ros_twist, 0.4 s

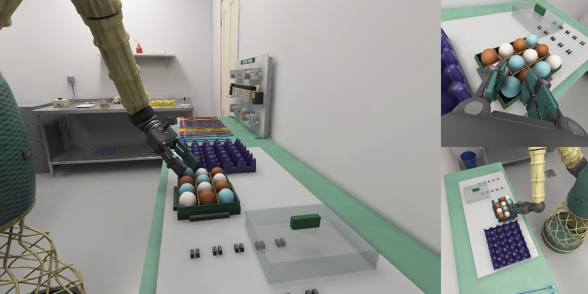R 663 -213 90, 48 -64 -60, -83 -55 -8, 40. Base. Camera 521 -870 355, 35 89 -30, 93 -36 0

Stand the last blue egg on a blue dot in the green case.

twist: {linear: {x: 0.000, y: 0.001, z: -0.023}, angular: {x: 0.00, y: 0.00, z: 0.00}}
gripper: {position: 0.037}
cmd_vel: {linear: {x: 0.000, y: 0.000}, angular: {z: 0.000}}
